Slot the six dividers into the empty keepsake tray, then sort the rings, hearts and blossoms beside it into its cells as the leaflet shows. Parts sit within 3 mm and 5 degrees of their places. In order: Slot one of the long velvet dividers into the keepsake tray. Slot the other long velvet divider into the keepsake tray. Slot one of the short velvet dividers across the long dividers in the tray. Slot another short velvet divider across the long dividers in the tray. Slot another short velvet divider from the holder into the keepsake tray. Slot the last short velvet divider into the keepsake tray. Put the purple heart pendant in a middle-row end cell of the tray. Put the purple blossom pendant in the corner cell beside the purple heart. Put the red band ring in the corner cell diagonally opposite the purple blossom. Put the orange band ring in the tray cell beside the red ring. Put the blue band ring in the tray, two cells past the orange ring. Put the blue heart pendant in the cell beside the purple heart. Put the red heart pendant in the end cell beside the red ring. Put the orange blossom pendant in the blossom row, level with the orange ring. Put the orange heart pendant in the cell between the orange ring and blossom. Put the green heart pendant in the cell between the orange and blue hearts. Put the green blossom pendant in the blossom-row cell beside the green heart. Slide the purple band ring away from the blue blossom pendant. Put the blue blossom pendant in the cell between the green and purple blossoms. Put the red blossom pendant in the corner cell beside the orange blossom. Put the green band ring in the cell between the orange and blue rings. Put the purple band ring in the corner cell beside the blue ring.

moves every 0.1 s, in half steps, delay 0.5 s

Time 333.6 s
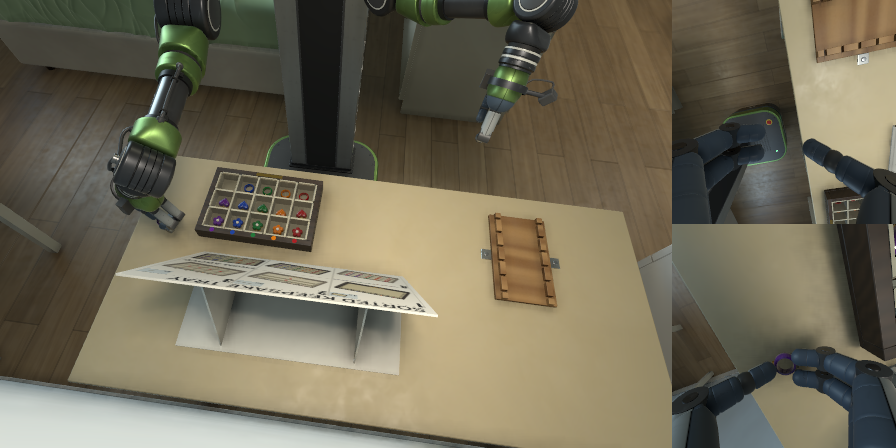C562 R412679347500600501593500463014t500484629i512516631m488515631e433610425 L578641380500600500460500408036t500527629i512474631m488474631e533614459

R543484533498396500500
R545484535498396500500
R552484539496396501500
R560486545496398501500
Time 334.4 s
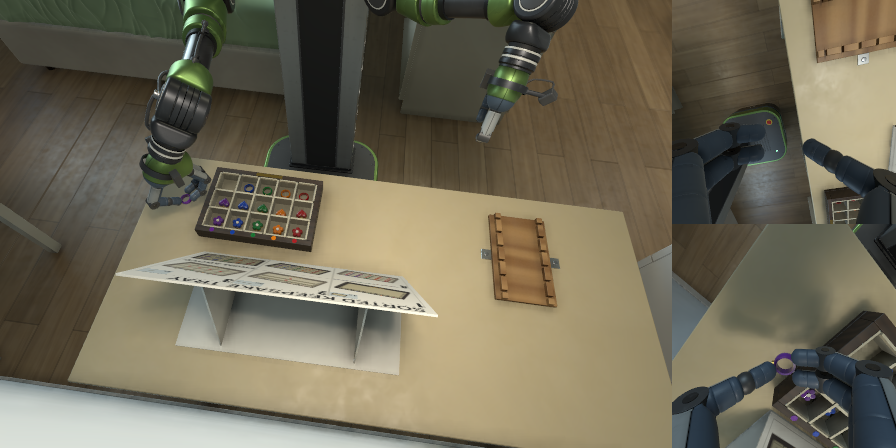C562 R426672357498600499570502571014t500484629i512515631m488515631e435616456 L578641380500600500460500408036t500527629i512474631m488474631e533614459

R525518521
hold
hold
hold
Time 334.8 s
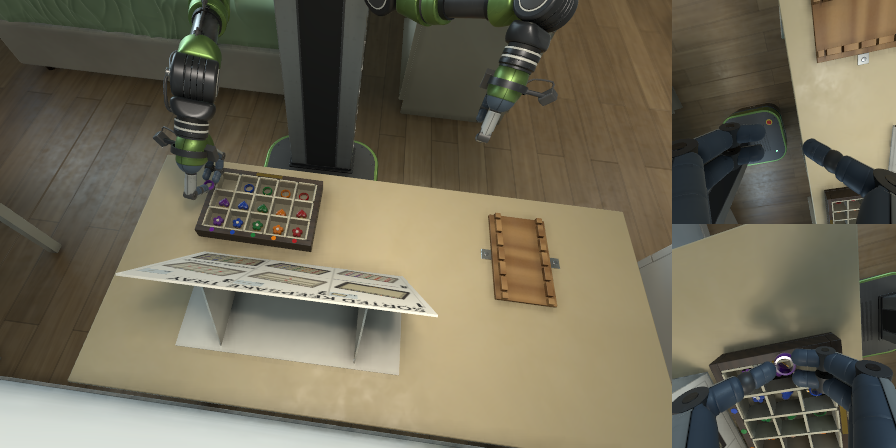C562 R438670365498600496523504597014t500484629i512515631m488515631e434615470 L578641380500600500460500408036t500527629i512474631m488474631e533614459

R500500502502500500500
hold
hold
hold
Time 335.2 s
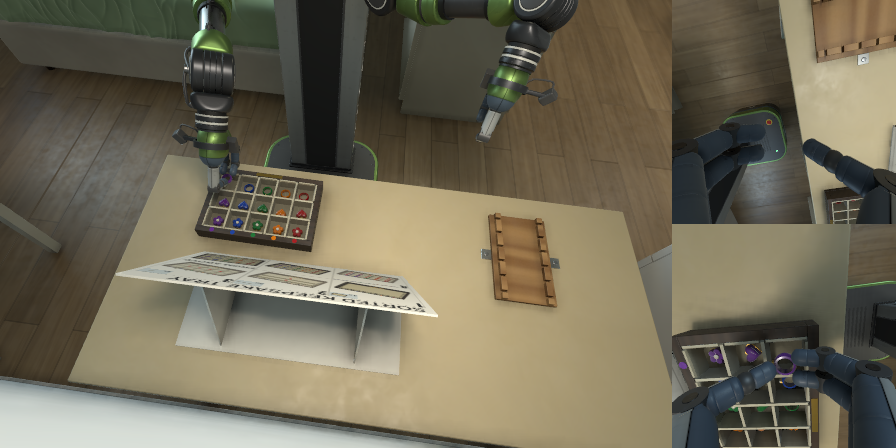C562 R445673370499600495514505599014t500484629i512515631m488515631e432614475 L578641380500600500460500408036t500527629i512474631m488474631e533614459

R500508500
R500514498498500500500
R500512500
hold
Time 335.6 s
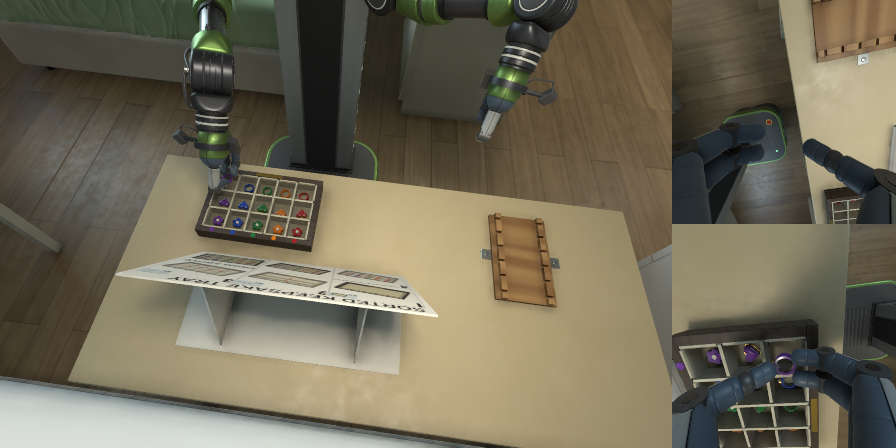C562 R445673370499600496514504599014t500484629i512515631m488515631e432614474 L578641380500600500460500408036t500527629i512474631m488474631e533614459

R499502502
hold
hold
Rt500503499i500497499m500497499
Rt500501500i500499500m500499500
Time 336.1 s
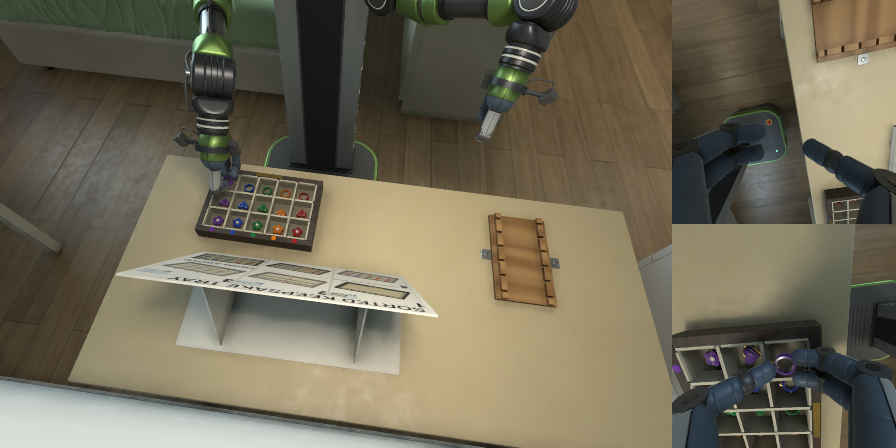C562 R445675370499600496514504599014t500484629i512515631m488515631e432614474 L578641380500600500460500408036t500527629i512474631m488474631e533614459

Rt500499500i500501500m500501500
Rt500498500i500503500m500503500
Rt500496500i500504500m500504500
Rt500490500i500510500m500511500
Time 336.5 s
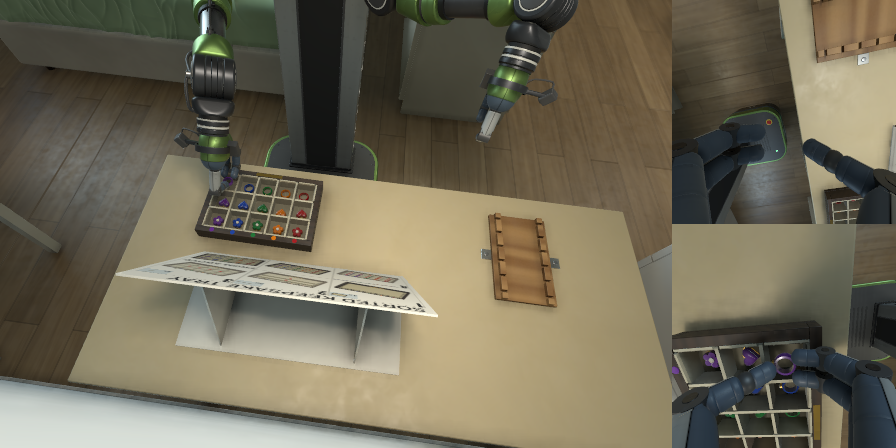C562 R445675370499600496514504599014t500484629i512515631m488515631e432614474 L578641380500600500460500408036t500527629i512474631m488474631e533614459

Rm500509500
hold
hold
hold
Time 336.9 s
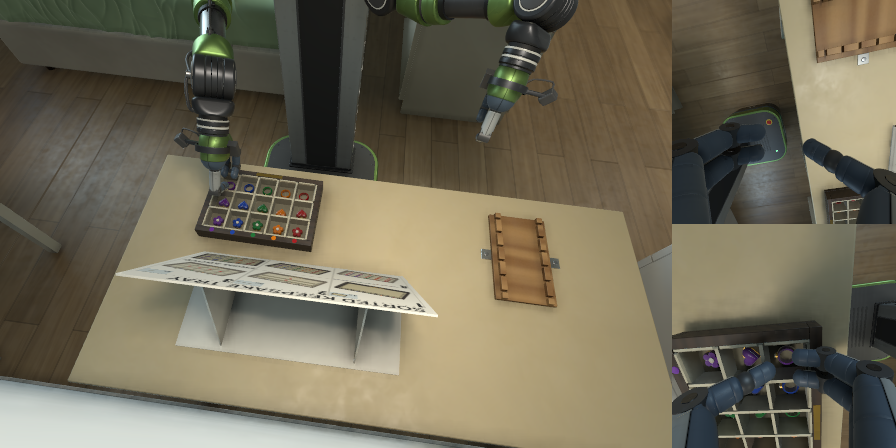C562 R445675370499600496514504599016t500483630i512517631m488516631e432614474 L578641380500600500460500408036t500527629i512474631m488474631e533614459

R500496502
R500480502
R500462502
R500454500
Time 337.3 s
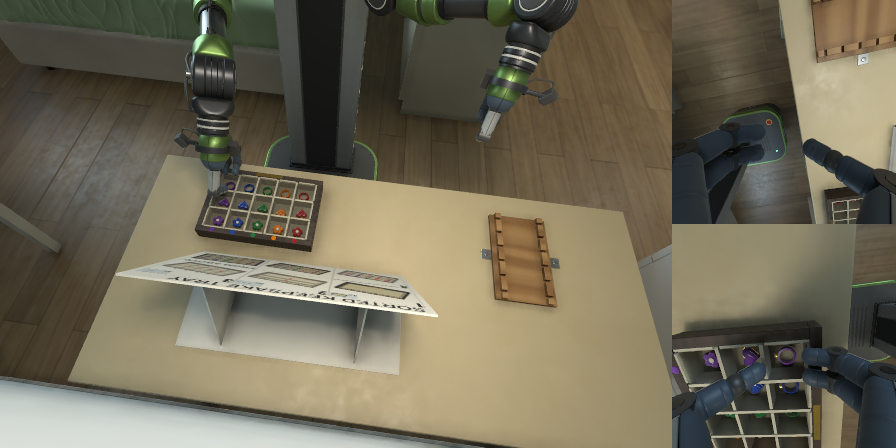C562 R445675370499600496514504599035t500473630i512526631m488526631e432614474 L578641380500600500460500408036t500527629i512474631m488474631e533614459

R500456500
R500470502
R500484502
hold
hold
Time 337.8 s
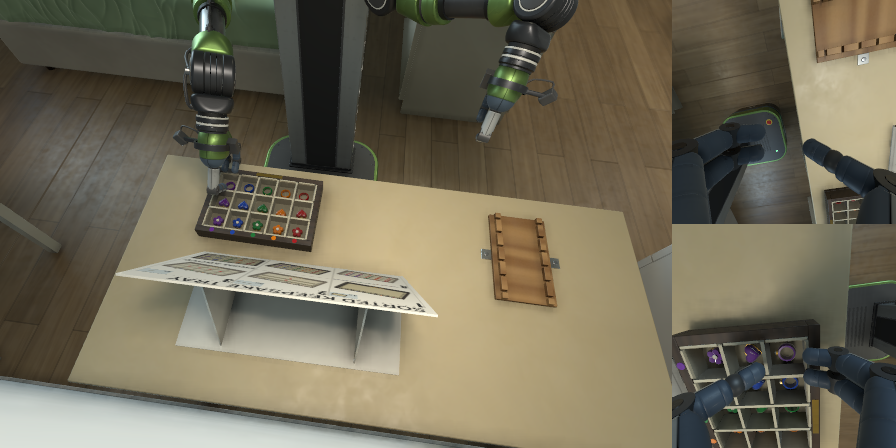C562 R445672370499600496514504599035t500473630i512526631m488526631e432614474 L578641380500600500460500408036t500527629i512474631m488474631e533614459

R505484497502508500500t500496500i500504500m500504500
R512470491506520499500t500488508i500512508m500512508
R526466479512540497500t500481516i500515514m500515514
R538474470517556494500t500476514i500520513m500520513
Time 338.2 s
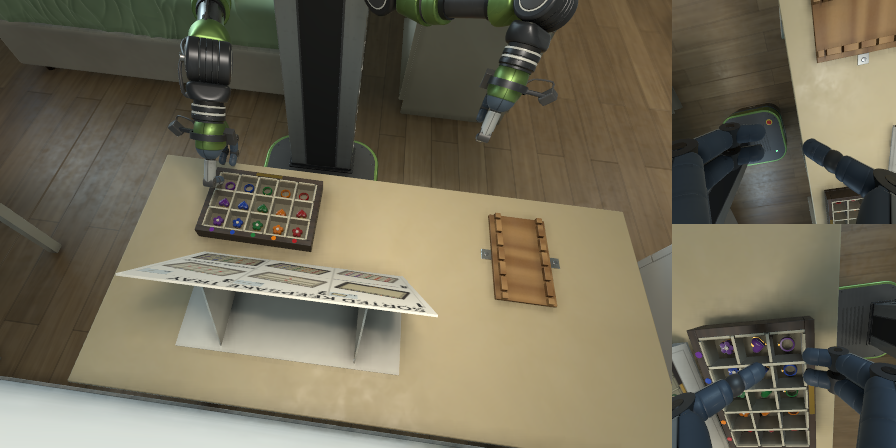C562 R445666370499600496514504599035t500473630i512526631m488526631e432614474 L578641380500600500460500408036t500527629i512474631m488474631e533614459

R547484462520568491500t500473508i500526508m500526508
R548490460520574489500t500472502i500529503m500529503
R550496459520574487500t500480501i500524501m500524501
R549498462517574486500
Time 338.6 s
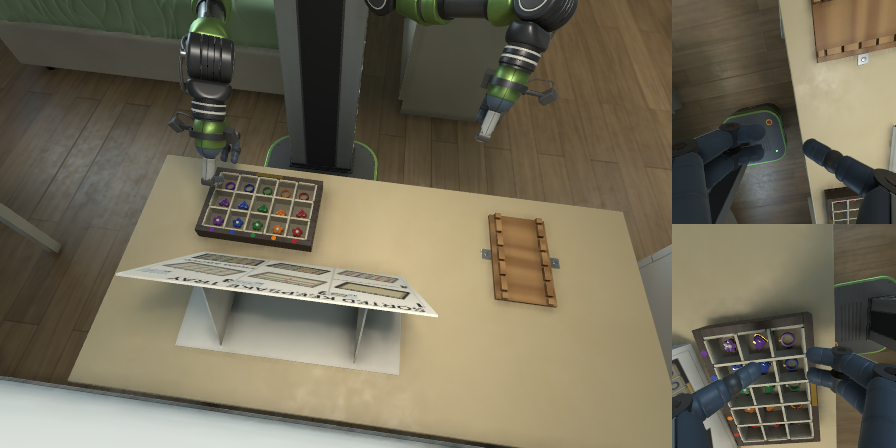C562 R446663369500600498521502598049t500466634i512533635m488533635e432614472 L578641380500600500460500408036t500527629i512474631m488474631e533614459

R547504464515572484500t500495500i500506500m500506500
R544508467513568485500
R533516474509552486500
R521520483506536490500
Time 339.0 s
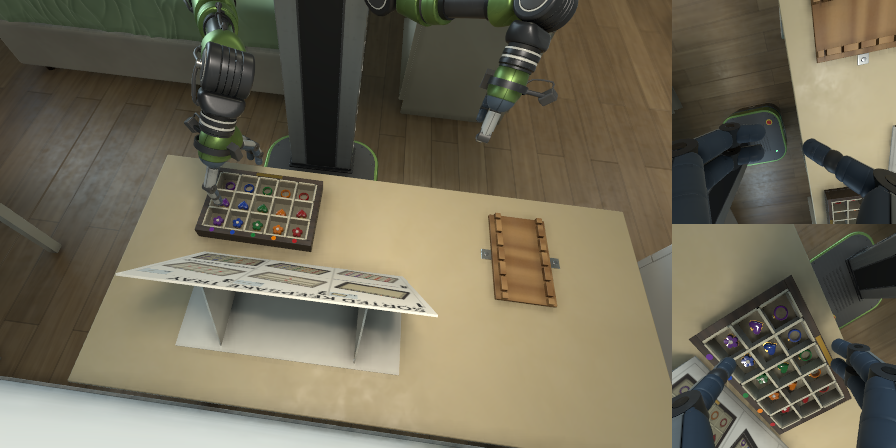C562 R453661363505600507554491584104t500438646i512559647m488559647e435616456 L578641380500600500460500408036t500527629i512474631m488474631e533614459

R508516492
R504508499501508498500
R500502502
hold
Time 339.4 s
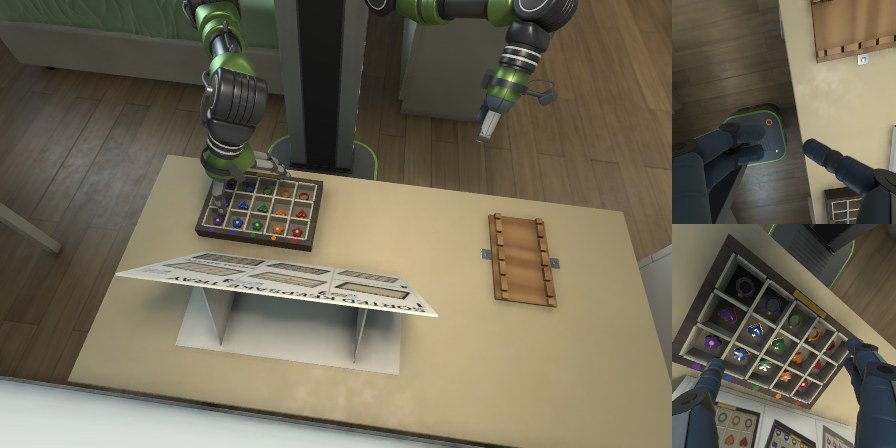C562 R463662356521597511585476547126t500425646i512574647m488574647e440614441 L578641380500600500460500408036t500527629i512474631m488474631e533614459

hold
hold
hold
R508486508500494500500
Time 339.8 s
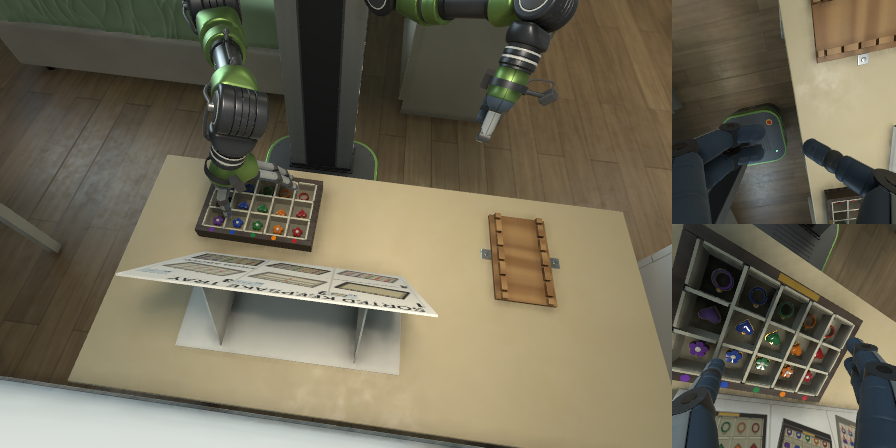C562 R465665354525596511589473536126t500425646i512574647m488574647e441613437 L578641380500600500460500408036t500527629i512474631m488474631e533614459

R523474517500484500500
R549472534500464500500
R571480547500446500500
R585494556500436500500
R585506554500436498500
R563520543500452498500
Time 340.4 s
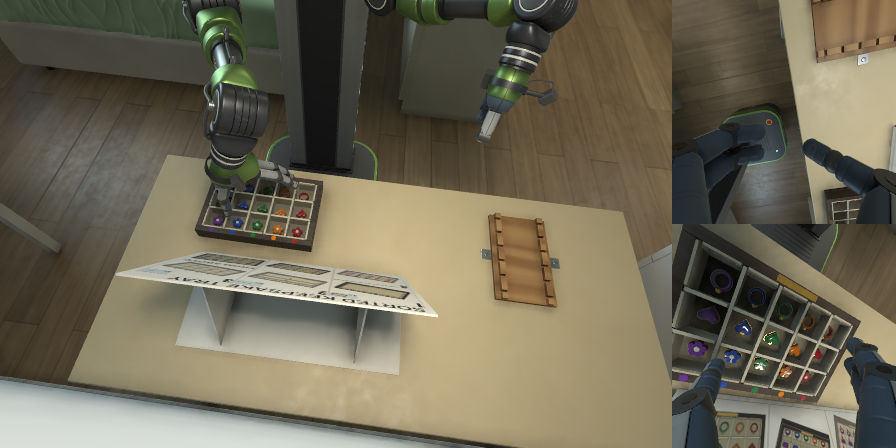C562 R466663354525596511588472538126t500425646i512574647m488574647e441613437 L578641380500600500460500408036t500527629i512474631m488474631e533614459

R537526526500470498500
R515524513
R505516505
R500510502
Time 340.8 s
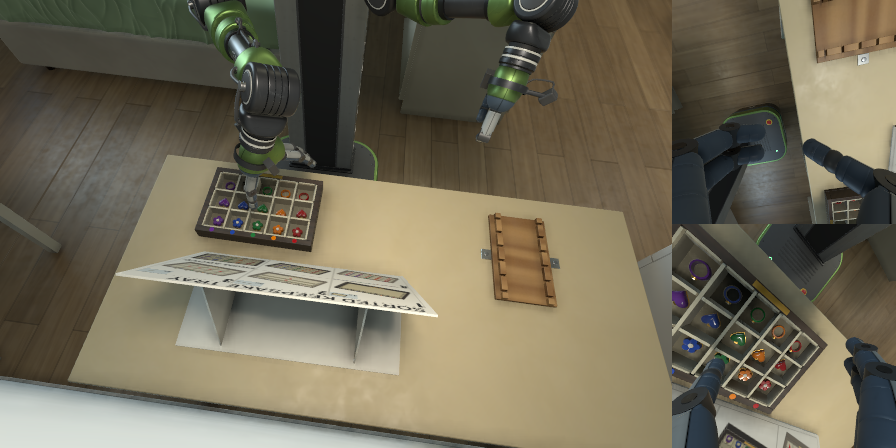C562 R478661362520596518572473564126t500425646i512574647m488574647e443614440 L578641380500600500460500408036t500527629i512474631m488474631e533614459

R499510502
R499514502
R499518502
R499518502
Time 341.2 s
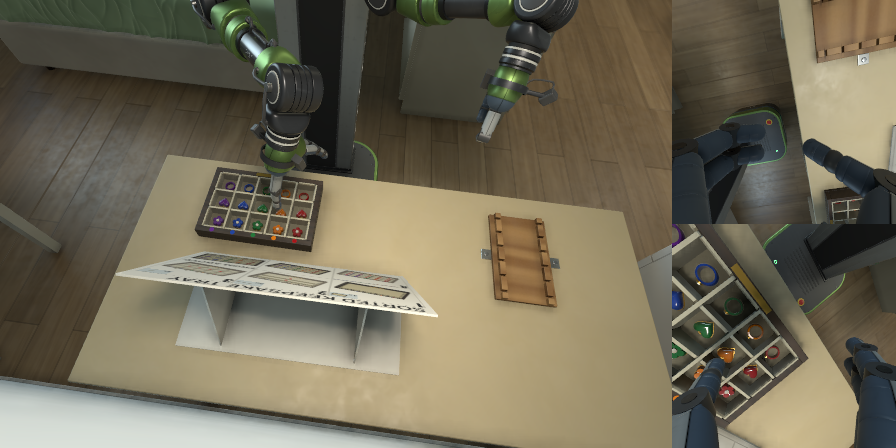C562 R485665367517596522559473576126t500425646i512574647m488574647e443614442 L578641380500600500460500408036t500527629i512474631m488474631e533614459

R500514500
R500510500
R499508502
R499506502
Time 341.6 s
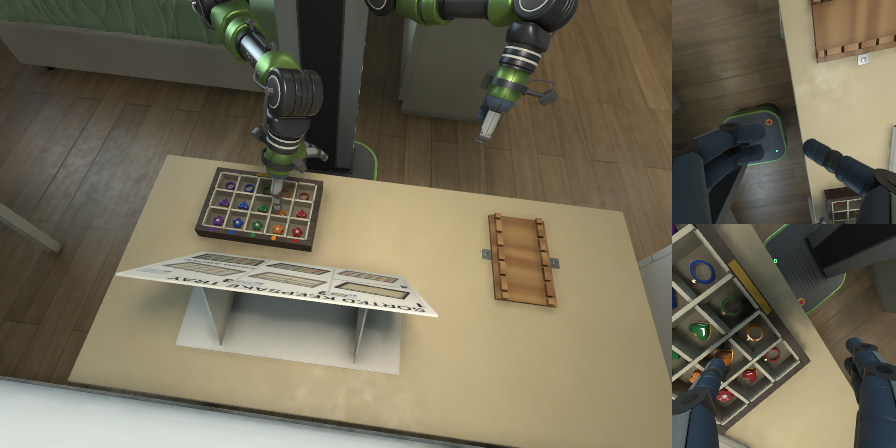C562 R485667367517596522559473576126t500425646i512574647m488574647e443614443 L578641380500600500460500408036t500527629i512474631m488474631e533614459

R499504502
R501502504
R501502506
hold
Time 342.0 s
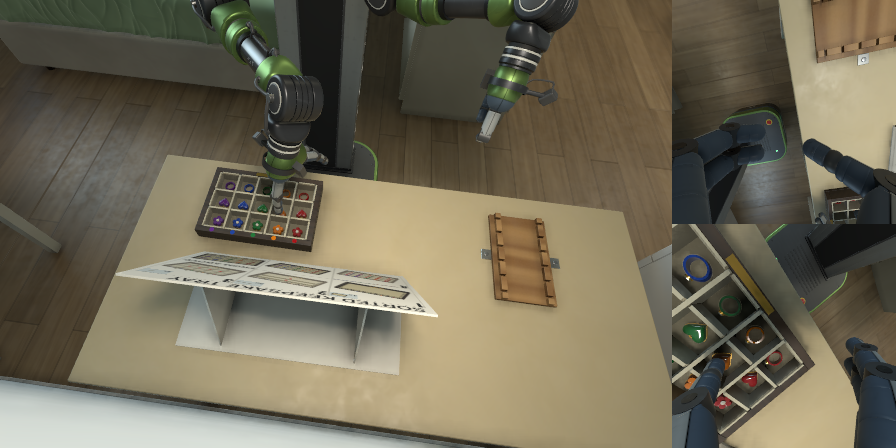C562 R485670366517596522559472576126t500425646i512574647m488574647e443614443 L578641380500600500460500408036t500527629i512474631m488474631e533614459

R500500508
R500500508
R500500508
R499500506
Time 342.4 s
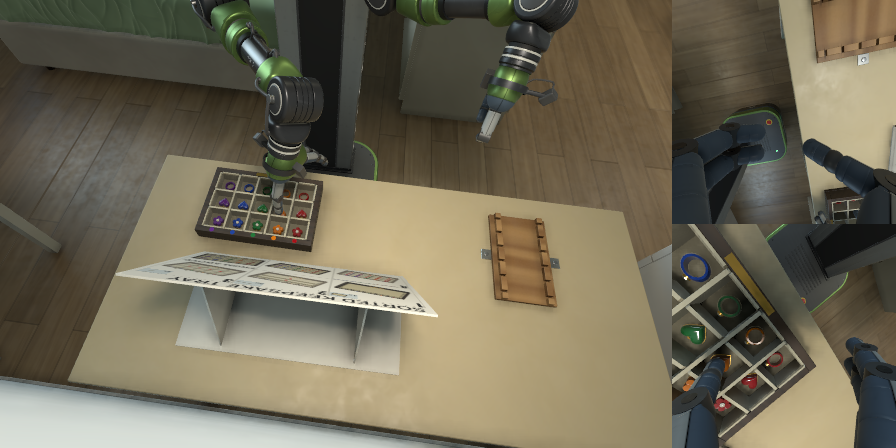C562 R485671367517596521559473576126t500425645i512574647m488574647e443614443 L578641380500600500460500408036t500527629i512474631m488474631e533614459

hold
R500498502
R500494500
R500490500t500502501
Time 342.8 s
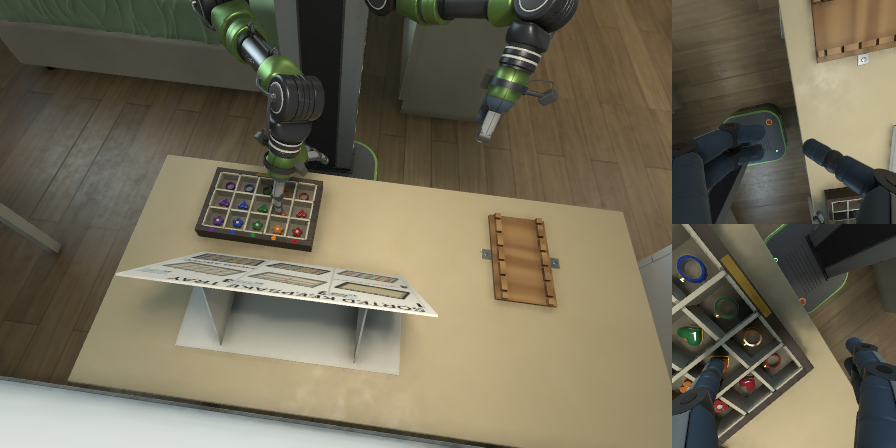C562 R485671368517596521559473576126t500424645i512574647m488574647e443614444 L578641380500600500460500408036t500527629i512474631m488474631e533614459

R499488502
R499482502t500501500
R498478499t500499500
R490476484
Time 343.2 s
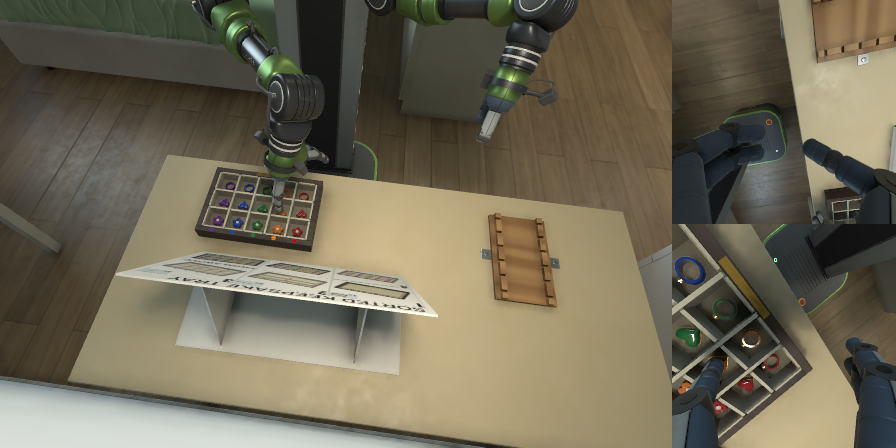C562 R486671368517596521559473576126t500424645i512574647m488574647e443614444 L578641380500600500460500408036t500527629i512474631m488474631e533614459

R482478465
R469484439
R461490421
R462496425
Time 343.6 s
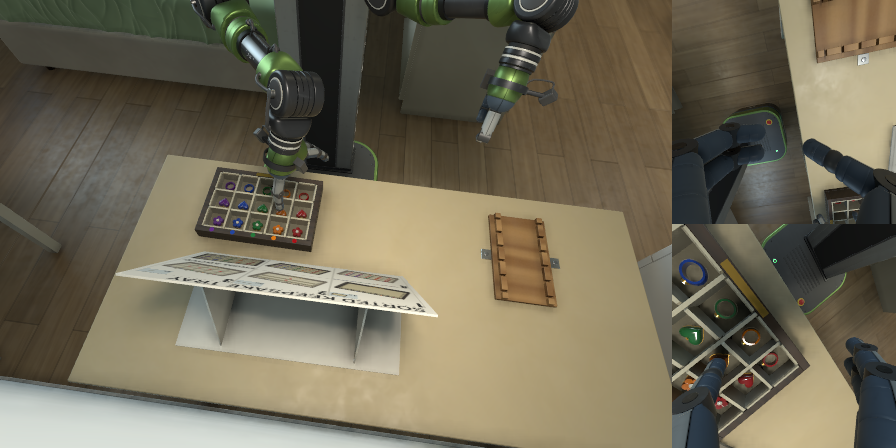C562 R486668368517596521559473576126t500426646i512574647m488574647e443614444 L578641380500600500460500408036t500527629i512474631m488474631e533614459

R469498439
R482498465
hold
hold
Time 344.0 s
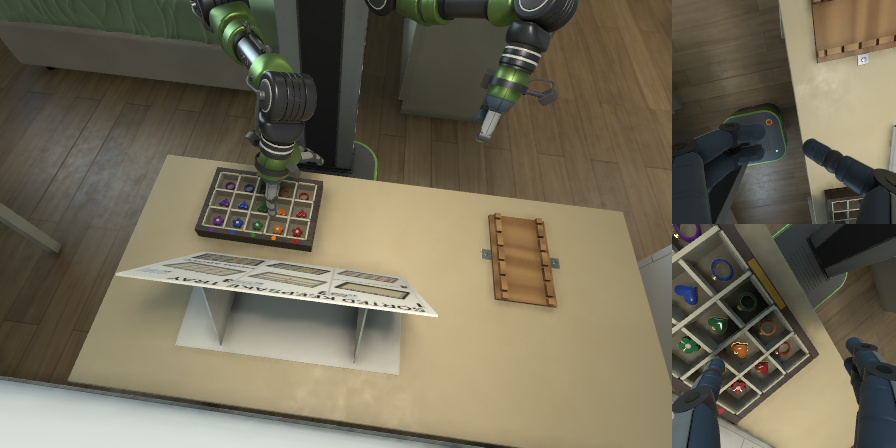C562 R482665361517596522559472576126t500425646i512574647m488574647e444614440 L578641380500600500460500408036t500527629i512474631m488474631e533614459

hold
hold
R498500500
hold
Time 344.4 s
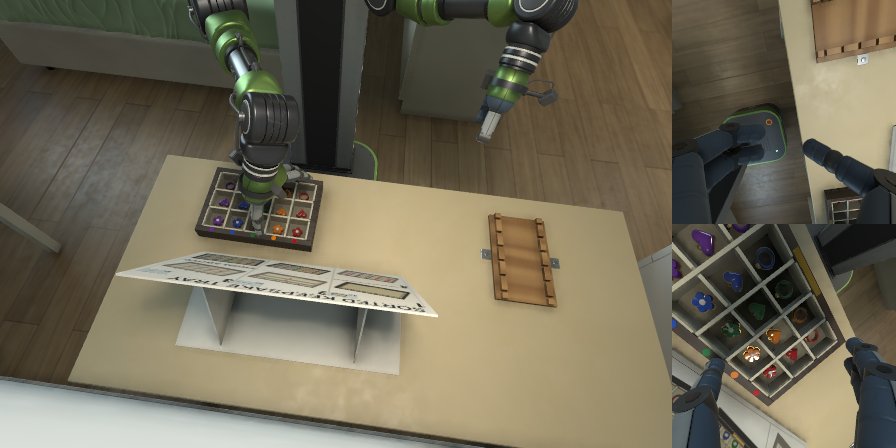C562 R477665350517596522559472576126t500425646i512574647m488574647e445612432 L578641380500600500460500408036t500527629i512474631m488474631e533614459

hold
hold
R500492502500514500500
R502486500500532500500
R505486497500556500500
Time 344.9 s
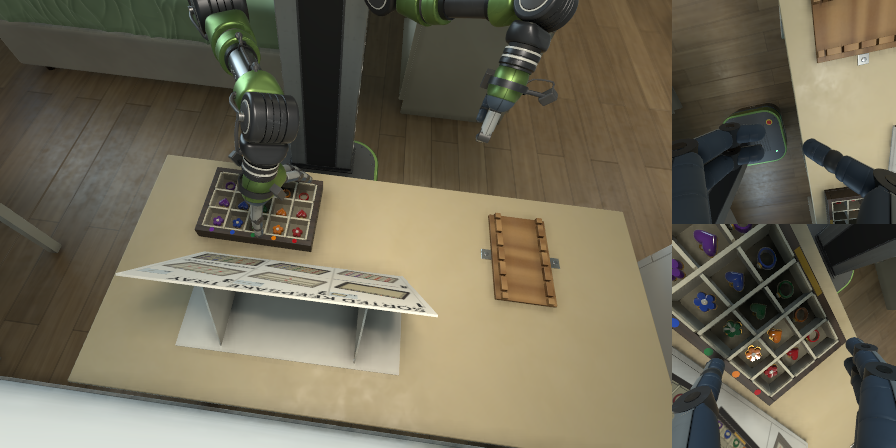C562 R477665350517596522559473576126t500425646i512574647m488574647e445612431 L578641380500600500460500408036t500527629i512474631m488474631e533614459

R507490494500574500500
R507496494500582500500
R507500494500582500500
R505508497500568500500
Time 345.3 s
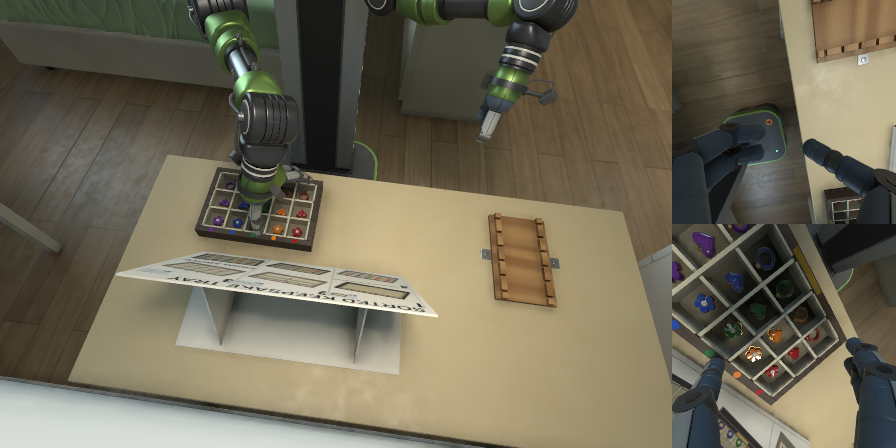C562 R477664350518596521563472573126t500425646i512574647m488574647e445612431 L578641380500600500460500408036t500527629i512474631m488474631e533614459

R503512497500550500500
R502512500500526500500
R500510500
R500510502502502500500
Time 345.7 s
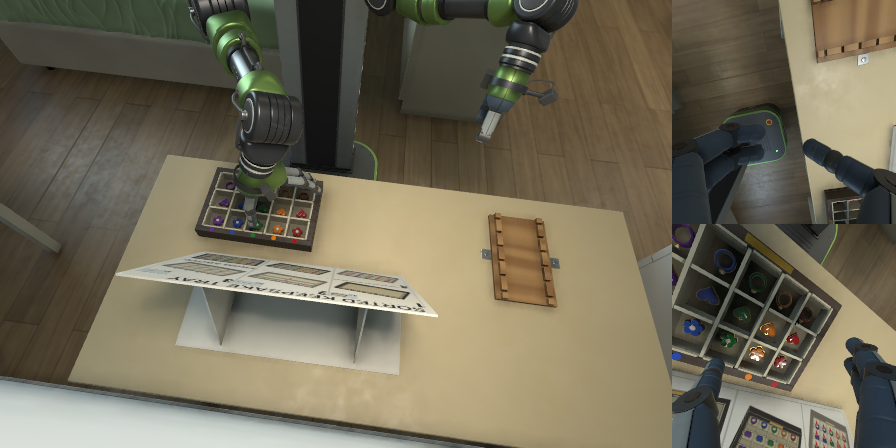C562 R478663349525596511588472539126t500425646i512574647m488574647e446611429 L578641380500600500460500408036t500527629i512474631m488474631e533614459

R499510502
R499512502500500500500
R499516502
R499518502
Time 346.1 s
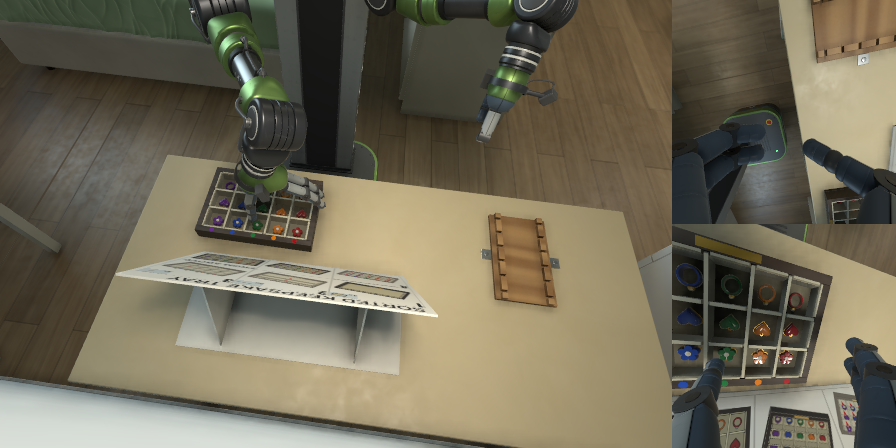C562 R479665348527596503595472513126t500425646i512574647m488574647e447610428 L578641380500600500460500408036t500527629i512474631m488474631e533614459

R500516502
R500510502
R500506502
R499504502
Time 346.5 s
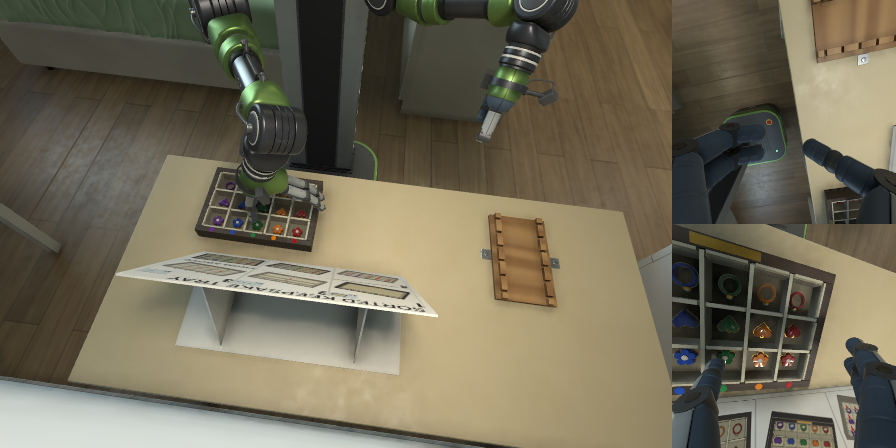C562 R479667348527596504595472512126t500425646i512574647m488574647e447610428 L578641380500600500460500408036t500527629i512474631m488474631e533614459

R498504500
R500502500
R501500498
R503500497
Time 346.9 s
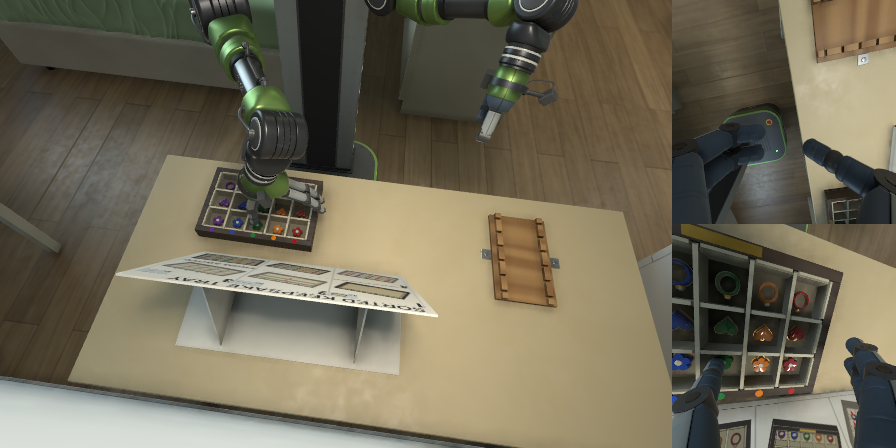C562 R479670348527596504595472512126t500425646i512574647m488574647e447610428 L578641380500600500460500408036t500527629i512474631m488474631e533614459

R501500496t500501499
R501500498
hold
R499496502
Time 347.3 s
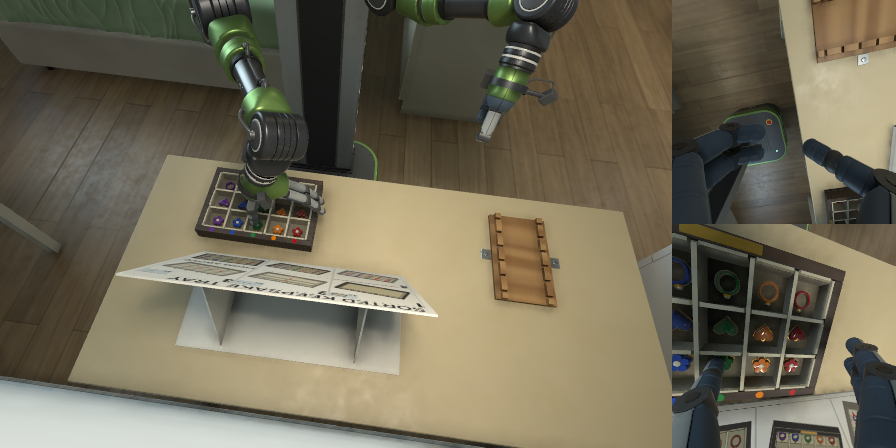C562 R479670348527596504595473512126t500424646i512574647m488574647e447610428 L578641380500600500460500408036t500527629i512474631m488474631e533614459

R499492502
R497490503t500500501
R499488502
R499484502
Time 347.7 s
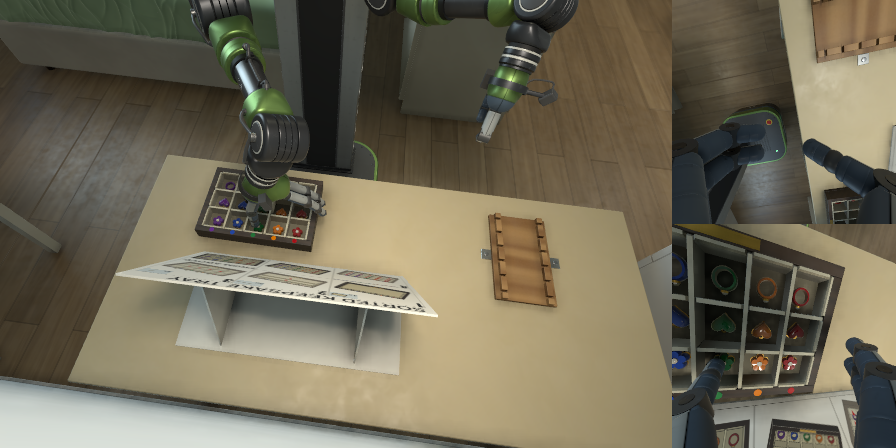C562 R480671347527596504595473512126t500425645i512574647m488574647e448610427 L578641380500600500460500408036t500527629i512474631m488474631e533614459

R496480501
R484476502
R467478502
R443484503
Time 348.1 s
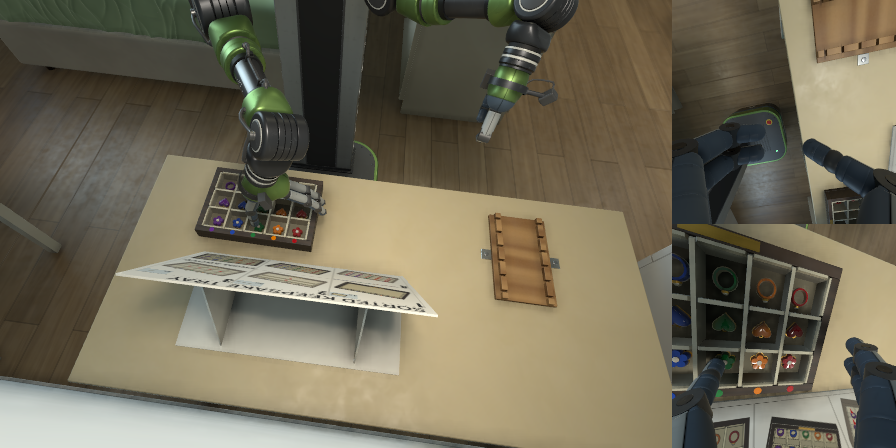C562 R480670347527596504595472512126t500425645i512574647m488574647e448610427 L578641380500600500460500408036t500527629i512474631m488474631e533614459

R427492503
R427496503
R443498503
R466500502
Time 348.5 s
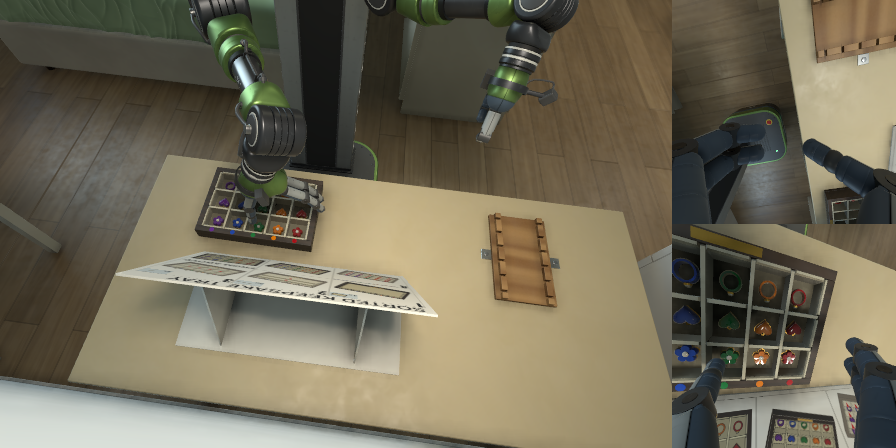C562 R478666347527596504595472512126t500425646i512574647m488574647e447610427 L578641380500600500460500408036t500527629i512474631m488474631e533614459

hold
hold
hold
hold
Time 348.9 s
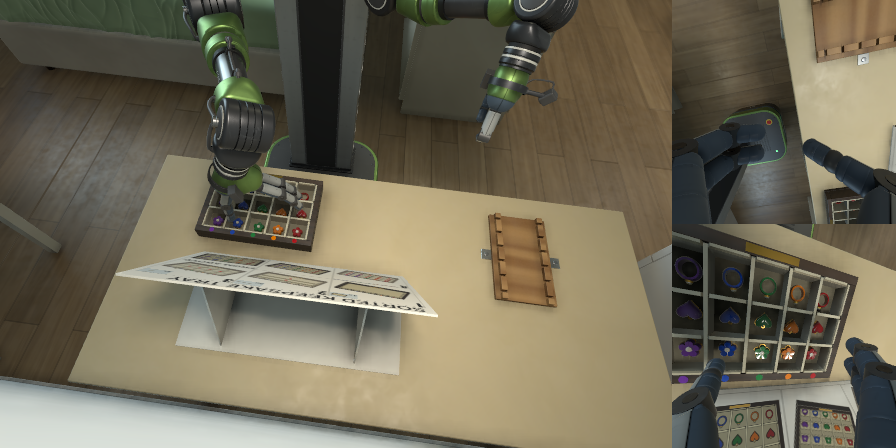C562 R466665347528596504595472512126t500425646i512574647m488574647e444611430 L578641380500600500460500408036t500527629i512474631m488474631e533614459

R499498502
hold
hold
hold
R506494499500510500500
